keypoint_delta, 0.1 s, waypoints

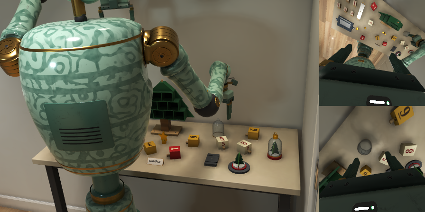R 221 711 1490, 0 100 1, 72 0 -69, 76. L -194 275 1496, 0 100 0, 100 0 -5, 110. Base. Camera 1633, -3 40 92, 100 8 0

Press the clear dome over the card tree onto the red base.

R497504523503500507495502499 L499500500501500500501500500 B500500500
